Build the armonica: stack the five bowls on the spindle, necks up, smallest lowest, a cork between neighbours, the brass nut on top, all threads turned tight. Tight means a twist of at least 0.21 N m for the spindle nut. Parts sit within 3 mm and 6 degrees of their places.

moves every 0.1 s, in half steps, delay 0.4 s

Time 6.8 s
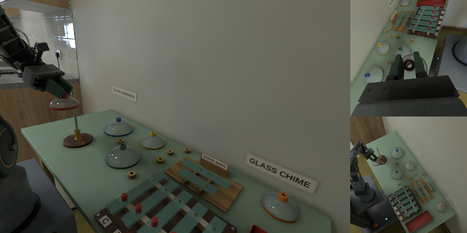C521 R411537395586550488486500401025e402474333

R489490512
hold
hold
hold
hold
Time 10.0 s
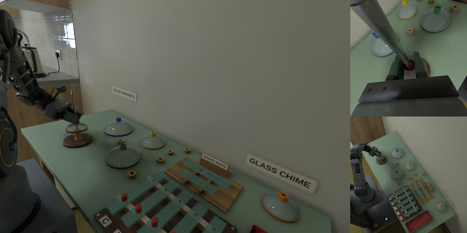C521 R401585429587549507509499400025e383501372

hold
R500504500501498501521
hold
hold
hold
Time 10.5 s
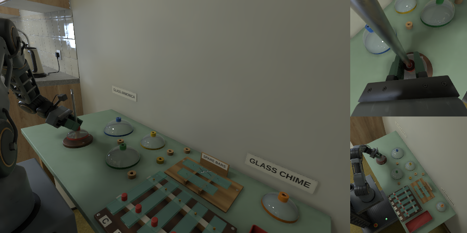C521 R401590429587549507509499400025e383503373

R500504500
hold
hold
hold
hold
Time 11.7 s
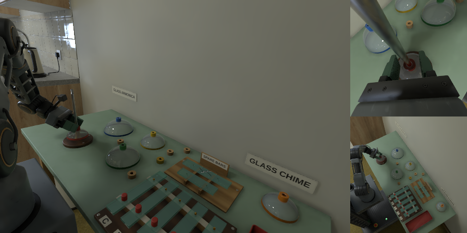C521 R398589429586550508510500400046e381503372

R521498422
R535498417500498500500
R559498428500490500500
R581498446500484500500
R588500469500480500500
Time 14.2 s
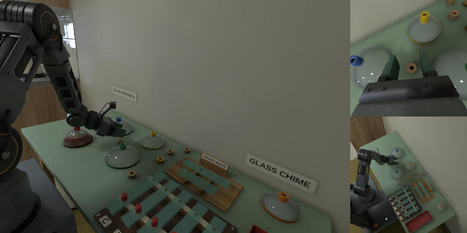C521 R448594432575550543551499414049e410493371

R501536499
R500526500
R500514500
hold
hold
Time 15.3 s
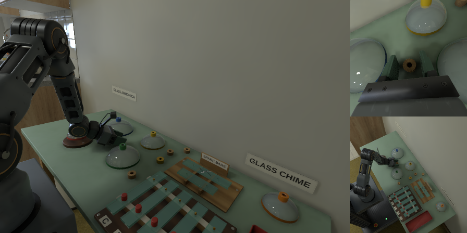C521 R448605432575550543551499414045e410501379

hold
hold
R500478500
R499452499
R495428494500502500500
R488414489500504500500
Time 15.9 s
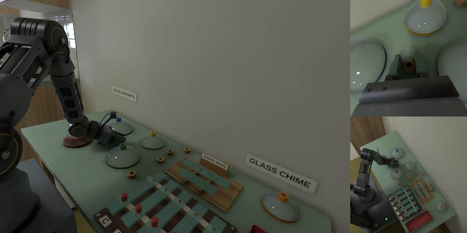C521 R448605432575550543551499414029e410501379

R482404484500504500500
R477400478500506500500
R476400476500506500500
R476400476500506500500
R477400478501506499500
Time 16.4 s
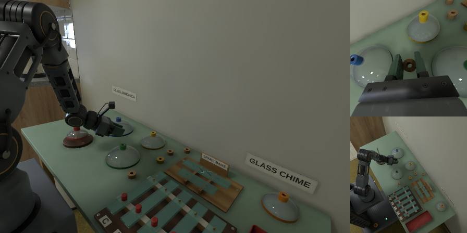C521 R446588431576550542549499413029e409488365

R475402482500508497500
R468402488500510497500
R458406495503514497500
R439420501503520500500
R423438507500522500500
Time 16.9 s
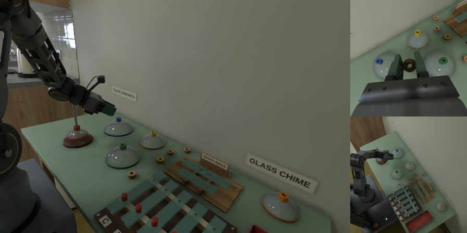C521 R440561425578550539545500411029e407476343

R410464511499524501500
R406484512499524501500
R411496515499524501500
R420500519499522501500
R437502519500518500500
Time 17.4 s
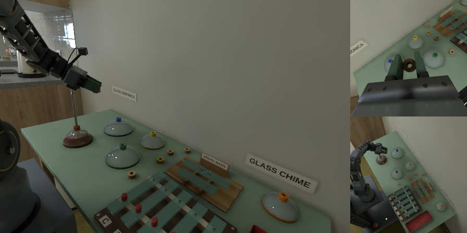C521 R424540425583549526530500405029e403475341

R454502515500514500500
R475502509
R491500502
R500500500
hold
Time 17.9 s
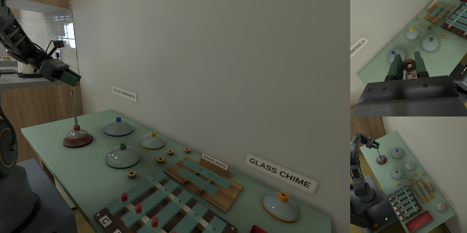C521 R403539429586550509511499401029e393482353

hold
hold
R501512499
R501522499
R500526500500500497500
R500526500
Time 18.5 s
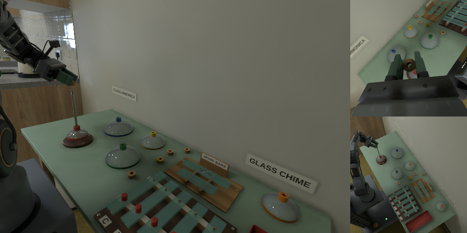C521 R401539429586550508509499400029e392483354

R500534500500500500500
R501542501
R501560501
R500578500
R500590500
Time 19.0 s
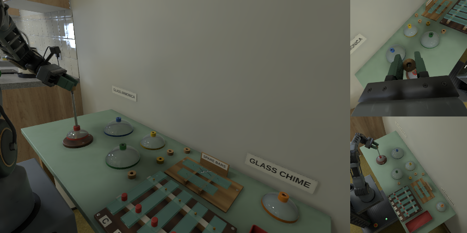C521 R401546429587549508509499400029e391485356

R499588501
R499588501
R499586501
R499574501
R500560500
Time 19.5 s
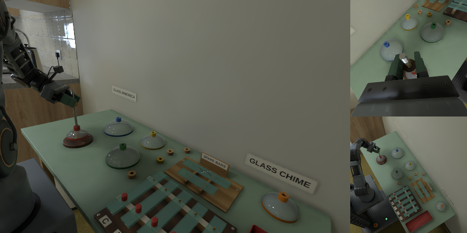C521 R401569429587549507509499400028e387491364

R500542500
R499524501
R499510501
hold
hold
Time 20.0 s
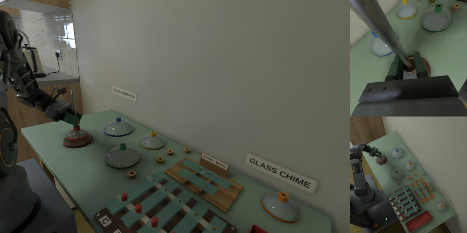C521 R401585429587549508509499400028e384499371

R499502501500500500521
hold
hold
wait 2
R501498499
hold
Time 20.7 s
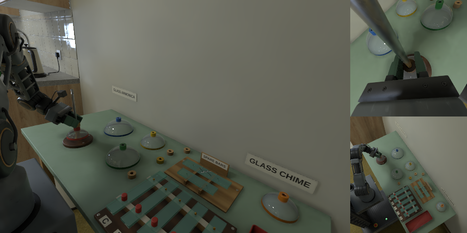C521 R401586429587549508509499400037e383500372

hold
hold
R479494498
R456486494500500500497
R443476487
R449470479
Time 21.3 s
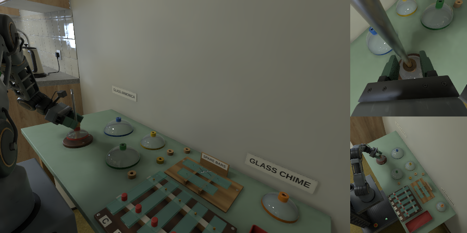C521 R401586429587549508509499400049e383500372

R474460459
R499450439
R517438426
R528436424
R548442437501502501500
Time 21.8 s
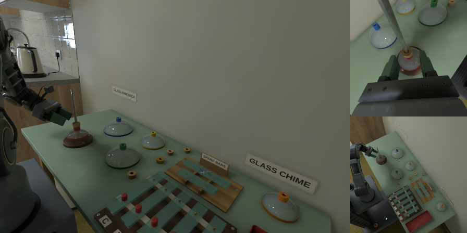C521 R390578422587549508509499400046e379497366

R569450460504504502500
R588466487506506500500
R600482512507506499500
R608492524506506497500
R608494524506506497500
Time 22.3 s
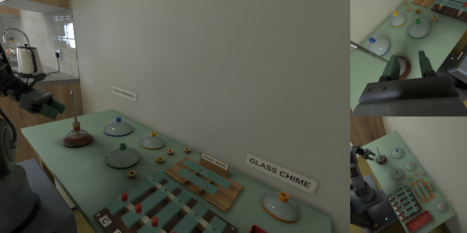C521 R400564408586550508509501400046e390482350

R609496520506506497500
R611496516506504497500
R612496507504504499500
R610496500504504499500
R609496493503504497500
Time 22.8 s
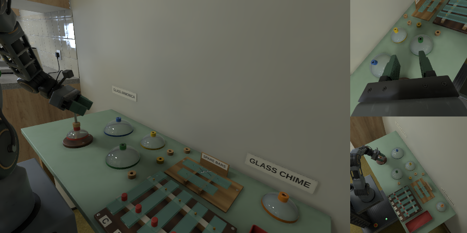C521 R427561412587549506503507400046e401479349

R610496484503504497500
R609496477503504497500
R608496470500504497500
R605498461
R603498456499502499500
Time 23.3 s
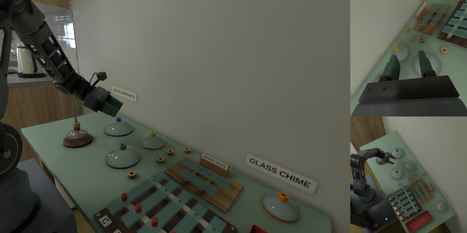C521 R457560411588547504499510400046e411477347

R599498448499504499500
R594500442496504498500
R590502435494504500500
R586502428496504501500
R580502422496504501500
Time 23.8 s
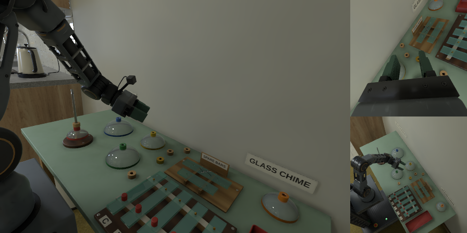C521 R487559398589546500496509400046e419476343

R575504416494504503500
R570506413494504503500
R568508411494504503500
R575514419493504504500
R583518431493504504500
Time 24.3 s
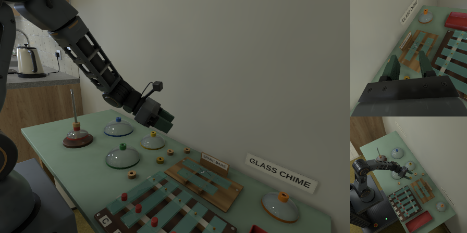C521 R506560380588547496493505400046e425475336

R593524445497504503500
R597530458499504501500
R602532473
R604532484500502500500
R607532490500504500500
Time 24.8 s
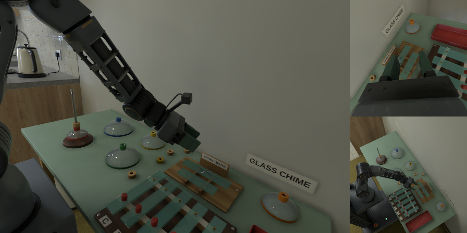C521 R527564360586550491489500401046e435477333

R607532490
R608530488
R608530488500502500500
R607532490
R607532490499502499500
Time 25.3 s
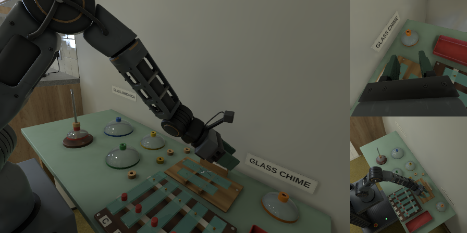C521 R554573355585550488486499401046e455488337

R605530491500502497500
R600528491501502499500
R578522494500502500500
R554516494
R528508499
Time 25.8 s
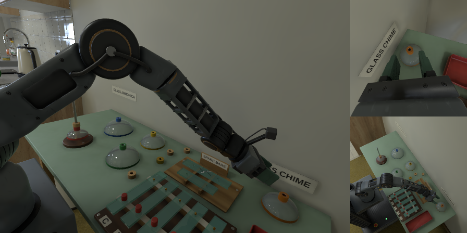C521 R585582351585550486484499401046e473507338

hold
hold
hold
R500514500
R499528499
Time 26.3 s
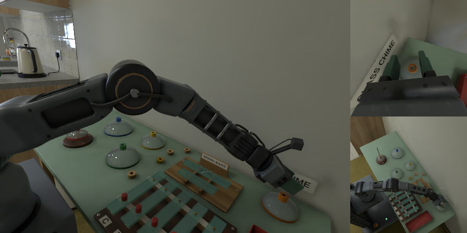C521 R594585350585550485483499401046e480519338

R499540499
R499542499
R499536499
R499526499
R500512500
R500504500
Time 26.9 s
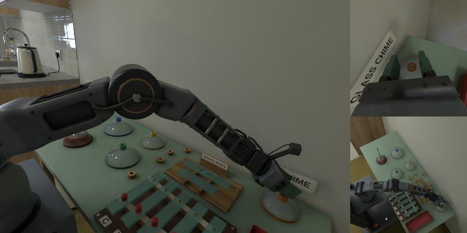C521 R594591350585550485483499401046e481523338

hold
R500500500500500500460
R500500500500500500460
R500500500500500500460
hold
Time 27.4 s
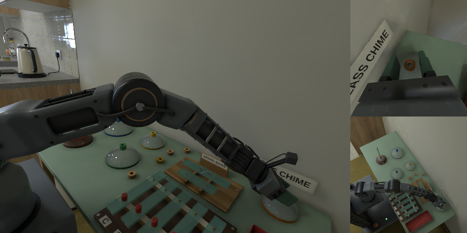C521 R594596350585550485483499401046e482525338

hold
R500500500500500500461
hold
hold
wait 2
R500478500
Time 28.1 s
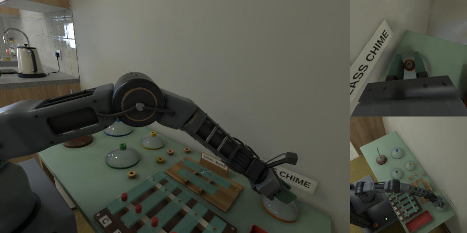C521 R594596350585550485483499401026e482525338

R494454503
R475438509
R454438517500498500500
R431444528500496500500
R413452535500496500500
R405456538500496500500
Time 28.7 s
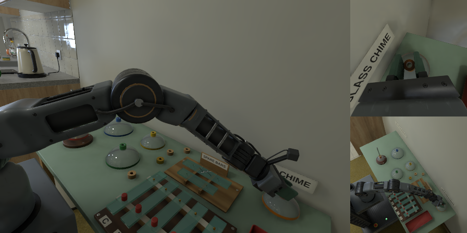C521 R593589350585550485483499401026e479518338

R405458538500496500500
R405458538500494500500
R406460539500494500500
R406458539
R406458539500496500500
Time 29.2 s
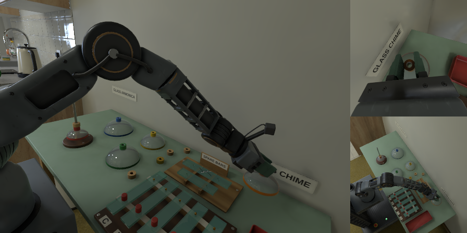C521 R573576359586550488487499401026e465497340

R405458538499494501500
R406458536
R406458539500496500500
R406458539500494500500
R406458539500494500500
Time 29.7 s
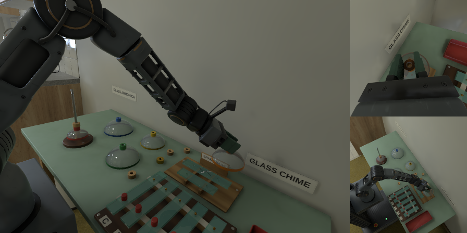C521 R545563370586550493492499400026e446483340

R406458539500496500500
R406458539500496500500
R407458538500496500500
R406458536500494500500
R406458539500494500500
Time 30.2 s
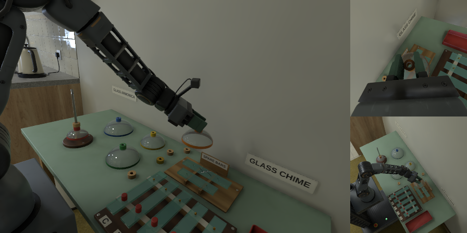C521 R523553379587550496496499400026e428475335

R406458539500496500500
R406458539500496500500
R406458539500494500500
R406458539501494501500
R407458541
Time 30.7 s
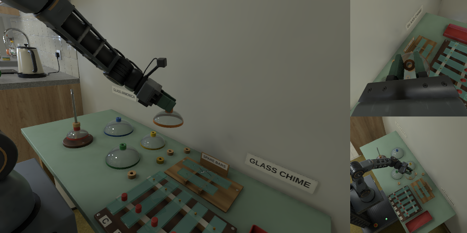C521 R495540391587549500501499400026e416472327

R407458541500496500500
R407460543500494500500
R407464546500494500500
R406472548500494500500
R401480546
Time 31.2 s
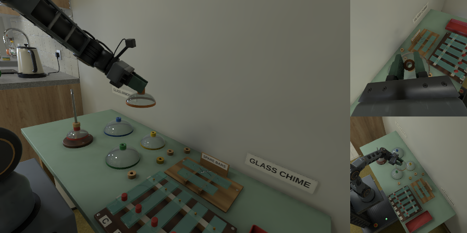C521 R473530400587550503504499400026e412472322

R397490542500496500500
R398500539499494501500
R400508536500494500500
R402512535500494500500
R400516536500494500500
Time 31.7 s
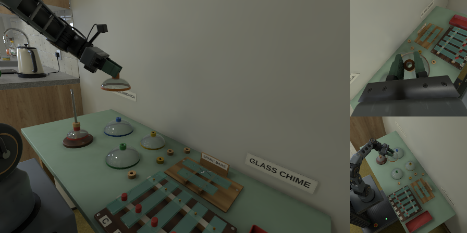C521 R447523412587549507509499400026e410472328

R400520539500496500500
R402522540500496500500
R406520539500494500500
R425516530
R448512523500496500500
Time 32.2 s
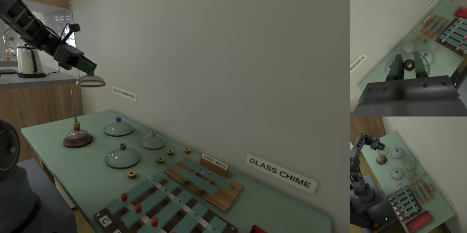C521 R421526421586550512514499401026e402475340

R474506513
hold
hold
R500500500
R500502500
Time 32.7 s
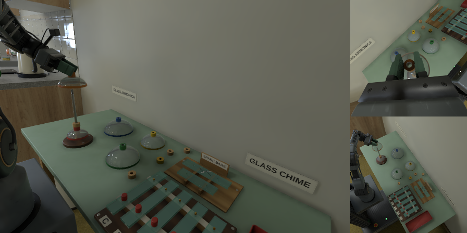C521 R401530430586549515518499402026e394480349

R500518500
R500538500
R500548500
R500548500
R500538500
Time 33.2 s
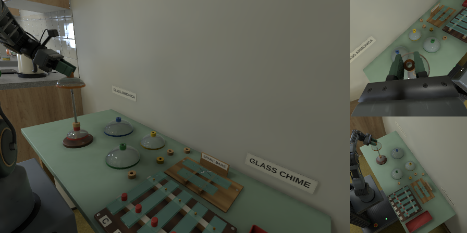C521 R401531430586549515518499402026e394480350

R500530500
R500526500
R500534500
R500554500
R500570500
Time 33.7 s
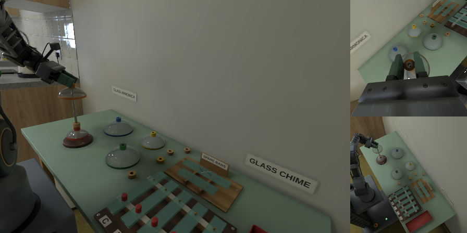C521 R401543430586549515518499402026e393482353

R500580503
R500582500
R501584501
R501582501
R499568501
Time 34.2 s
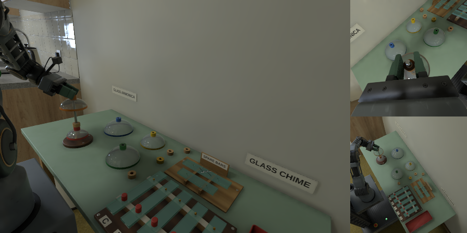C521 R401558430586549515518499402026e390486358

R499554501
R501536501
R501522501
hold
R500502503
